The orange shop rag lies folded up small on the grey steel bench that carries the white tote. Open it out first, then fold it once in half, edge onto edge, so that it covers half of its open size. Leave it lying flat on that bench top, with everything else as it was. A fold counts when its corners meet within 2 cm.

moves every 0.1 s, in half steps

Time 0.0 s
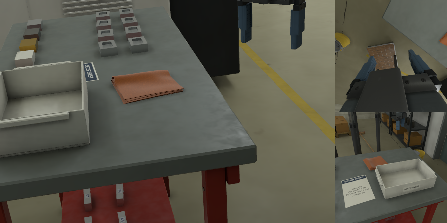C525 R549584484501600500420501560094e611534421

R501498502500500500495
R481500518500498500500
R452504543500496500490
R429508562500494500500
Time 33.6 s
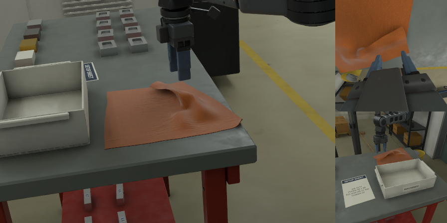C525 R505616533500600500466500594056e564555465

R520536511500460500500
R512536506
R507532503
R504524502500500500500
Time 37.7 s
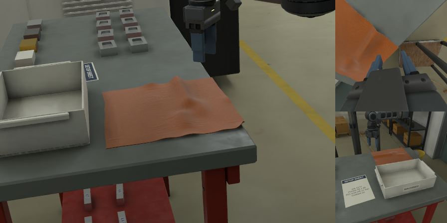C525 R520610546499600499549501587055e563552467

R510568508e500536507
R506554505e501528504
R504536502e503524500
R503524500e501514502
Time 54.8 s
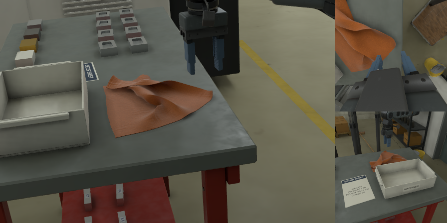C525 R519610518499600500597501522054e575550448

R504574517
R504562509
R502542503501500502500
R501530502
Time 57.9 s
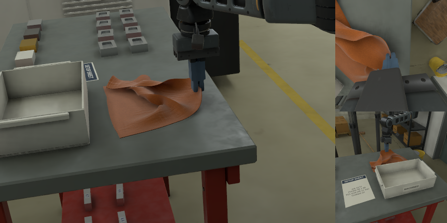C525 R514620519499600500598501519003e573554452

R490438478500474500500
R482428467502466499500
R477434460502466499500e504466492
R467446452502466499500e506466491
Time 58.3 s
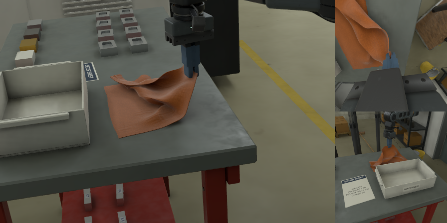C525 R511609514500600500593500536003e574549450

R456456448503468500500
R448474443506470498500
R444480444510470500500
R441494446516472499500
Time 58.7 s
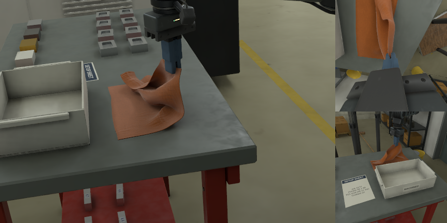C525 R499601502500600505581497559003e574546449

R440504452522474500500e493518507
R436514457523474498500e491524516
R436522461523474498500e483526524
R440532466523476498500
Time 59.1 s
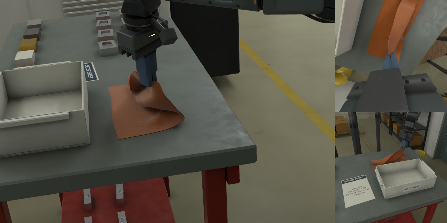C525 R488603493500598519570487570003e572550453

R445544470523476498500
R453544474522478497500
R463548482519484496500
R476544490512490499500
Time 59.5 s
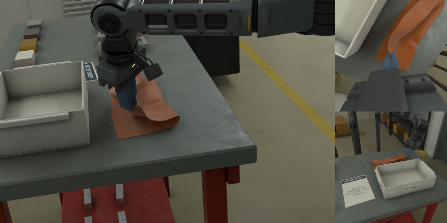C525 R476614487498593536557471577003e567558461

R485536496
R493520497
R498508501
R502500499
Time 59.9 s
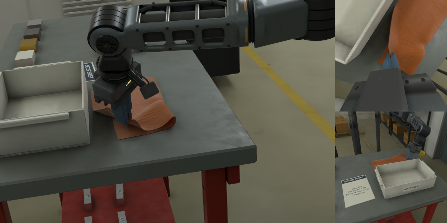C525 R473620486497593538555470578003e565560465

hold
hold
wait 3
R503494500
hold
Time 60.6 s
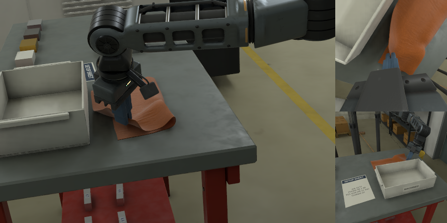C525 R473620486497593537556470578003e565560465

hold
hold
R509496499493502500500
R515494497484504499500
R518492495480506499500
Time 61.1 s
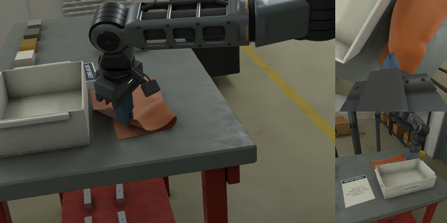C525 R474620486497594534556473578003e566560463

R517492496481504501537
R512494496487502499500
hold
hold
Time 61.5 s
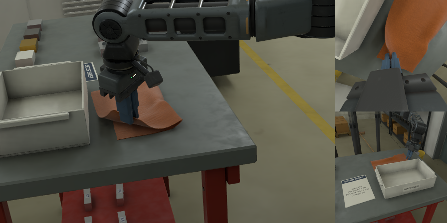C525 R477619485499597524558481579008e567558461

hold
hold
hold
hold
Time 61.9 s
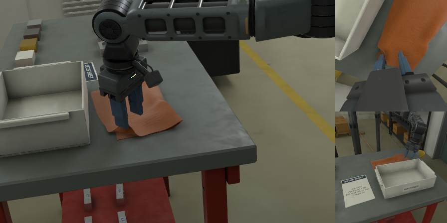C525 R477619485499597524558481579040e567558461

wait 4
R501492502500500500504e503490500
R501468502
R501444502498502501506
R503442505498508501500
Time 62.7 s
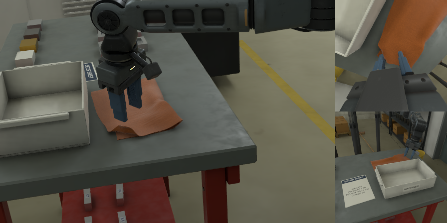C525 R476613485499597524558481579040e567555461

R503452508497514502508
R503466515492524503500
R503478518490530502510
R502486520488534504500
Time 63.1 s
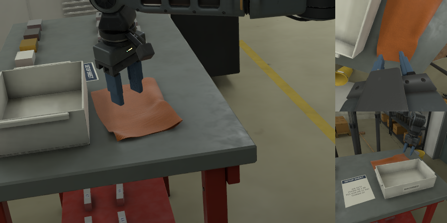C525 R477607487501598519570486570049e566551462

R501488519488534504500
R502490520489534505500e489484512
R502488520488534504503
R503488518488534504500
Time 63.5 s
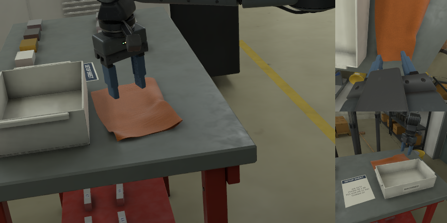C525 R477605490501599512584492554053e564548465

R502486520488534504500
R502488520491534504500
R500486522491536504500
R502486523491544504500
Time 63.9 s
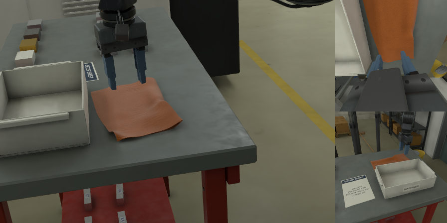C525 R476603494501600504595498532053e563546468

R501484529492552503503e493488515
R502482535497562502500e491486516
R500482539500568500500e492486520
R502482538500572500500
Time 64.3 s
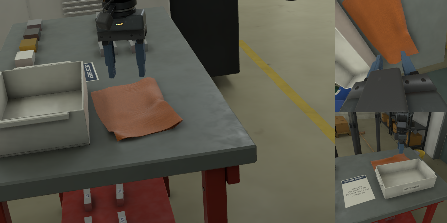C525 R476600502500600500599500486053e561543471

R501478540500572500500
R501478540500572503500
R501480540500572503500
R501478540500572500500e491488526
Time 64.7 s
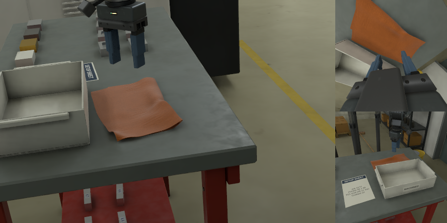C525 R476597510499600500579500438056e559542475

R501480540500570500500e490486524
R501480533500564500500e492490523
R502482530500556500500e497492517
R502492520500540500500
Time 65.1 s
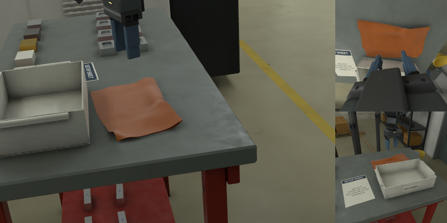C525 R476594517500600500543500410056e558540480

R502486513501524502500
R503494508500512500500
hold
R502496503500502500500
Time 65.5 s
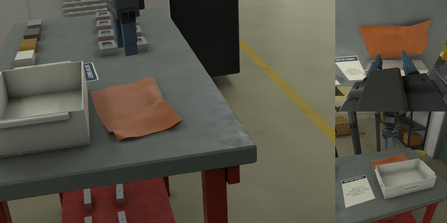C525 R476593519500600500532500405056e557539481

R503496500
hold
hold
R502530496498500501505
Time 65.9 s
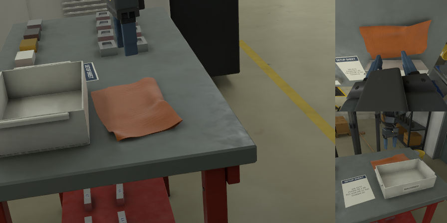C525 R476593519500600500531500405056e557539481

R503566493498500501510
R504586492
R504582492500500500514e506542491
R504578492e505536494
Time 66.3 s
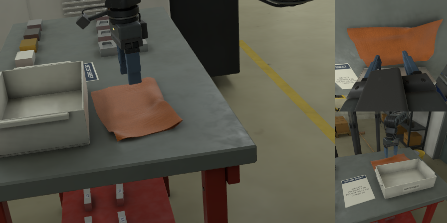C525 R476611517500600500531500405066e558548479

R504570495
R503558498
R502546499
R502532499
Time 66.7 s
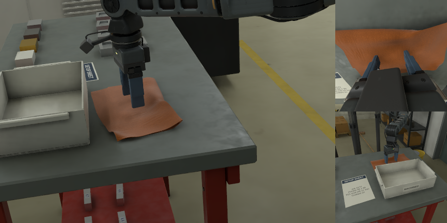C525 R476623516500600500531500405070e558555480

R503522500
hold
R501500502
hold
hold
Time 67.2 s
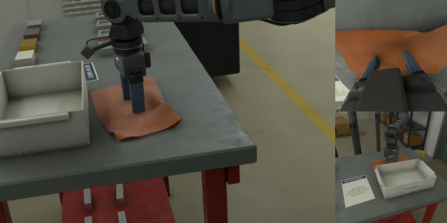C525 R477625516500600499531499405070e558557480

hold
R530498501
R559500500
R578500497e536500419
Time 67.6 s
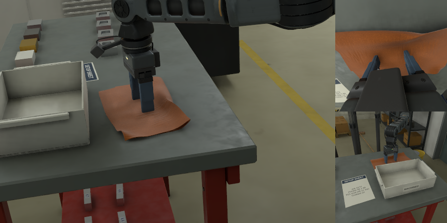C525 R484625516500600499531500405070e561557474

R575498499
R550498499
R523496501
R503476505
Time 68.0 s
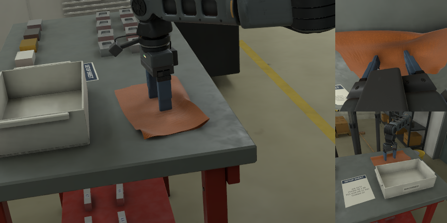C525 R492625516500600499531500405070e565557465

R494454509500496500496
R480442521500484500497
R468448535500470500493
R454454549500460500500e468474569
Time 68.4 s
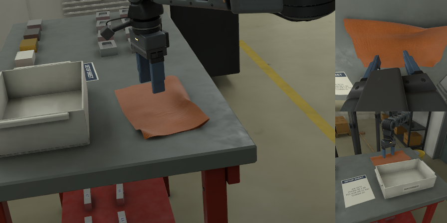C525 R488616520500600500541500409066e562553470

R446456555500454500493e463472587
R442456560500452500500e465474600
R444460559501452502494
R449462556501456502500
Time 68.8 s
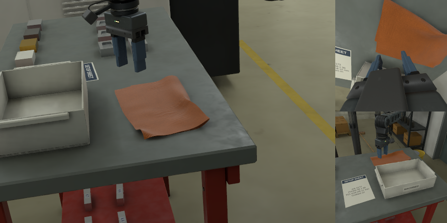C525 R474607533500600500572500431055e555547489

R456468545500464500500
R469474532498474501500
R482484520498484501500
R491490509500492503500
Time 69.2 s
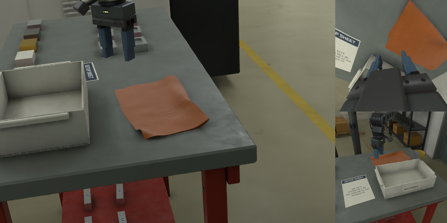C525 R468603539500600500582500443055e553545507

R497492507501496502500
hold
hold
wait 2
R503496500
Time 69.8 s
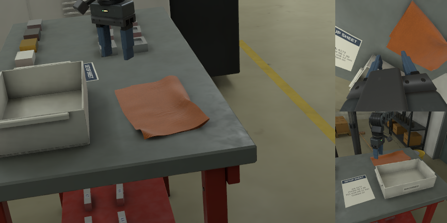C525 R468603540500600500583500445055e553544508

R503502500500500500497
R502528499499502498500
R500556500
R498572501
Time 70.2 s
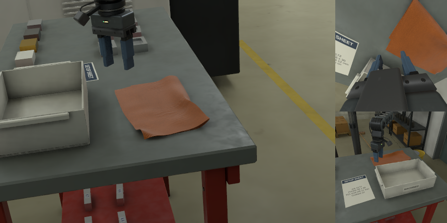C525 R467611540501600500583499444052e553548511

R497568500498502501500
R500560500
R500548500e501530536
R500536500500500500500e500522534
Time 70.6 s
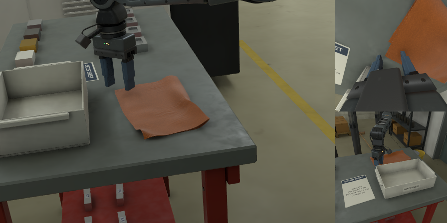C525 R467623540501600499582499443052e553555517

R503526500499500498497
R500510497
R503504500
hold
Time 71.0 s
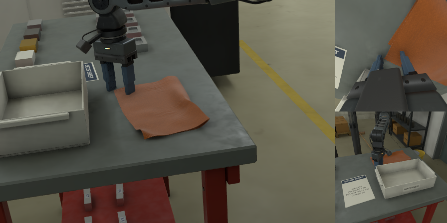C525 R467625539502600499582498443049e554556523

hold
hold
hold
R504502499501500502460
R509502496501500502460
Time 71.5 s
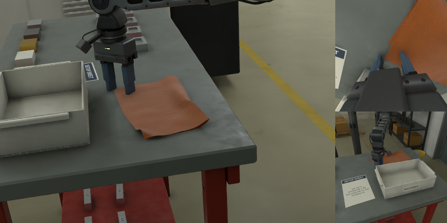C525 R467625539502600499582498443049e554556520

R511502492501500502460
R511500492501500502460
R511500495501500502490
R513502494501500502490
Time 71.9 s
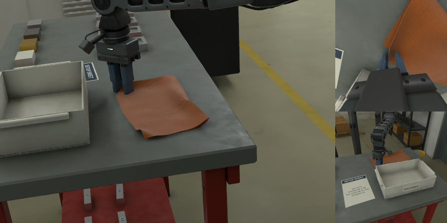C525 R469625538502600499582498443019e553557510

R513502494501500502491
R513500494500500500495
R509502496500498500495
R504502499500500500494
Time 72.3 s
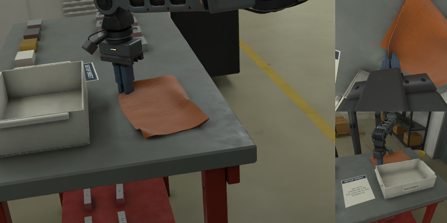C525 R471625537502600499582498443004e553557505

hold
R503500500501500502495
R503492500
R503480500
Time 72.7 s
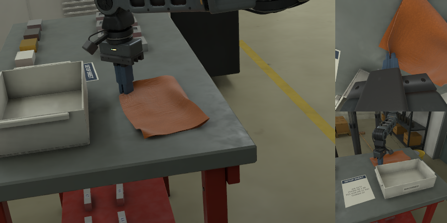C525 R471625536501600500582499443003e554557504

R504468502498500501500
R503462500
R503474500
hold
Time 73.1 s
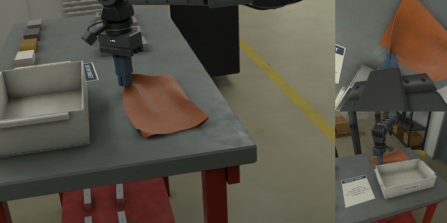C525 R471620537501600499582499443002e553555503

hold
hold
hold
R519470503
R539446507501500502500
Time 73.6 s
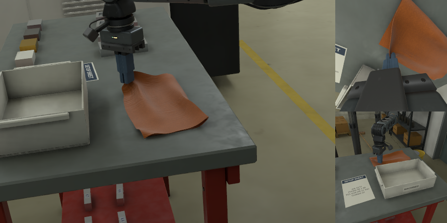C525 R472618537501600499582498443002e554554501

R551436506e512472423
R556446510
R561454511502500499500
R567464512
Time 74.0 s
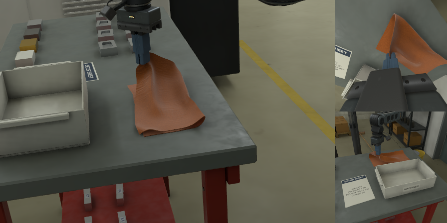C525 R484607539500600500582500443002e556550486

R560474509
R544486511497500495500
R517504510491500487500
R492520510487500482500
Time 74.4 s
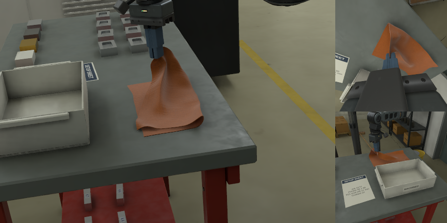C525 R491605541504600497582495443002e557549483

R474532508486500480500
R466536507489500484500
R466538507490500490500
R470538506494500495500
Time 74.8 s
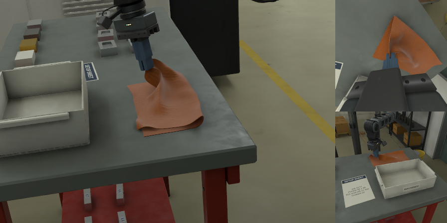C525 R485613542516598489581481445002e553551503

R477536506
R483530504
R491520501
R497508502
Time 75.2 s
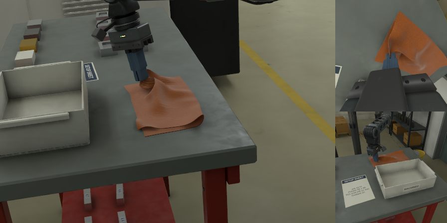C525 R481620543517598488581479445002e553554514

R500500500
hold
hold
R503496500
R501496502501500502500
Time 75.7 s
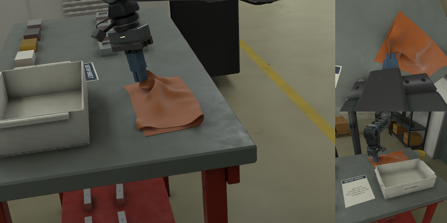C525 R480620543517598488581480445002e553555514

R493490505508500511500
R485482506515500521500e503492424
R479478508517500525500e502490430
R476482514514500520500
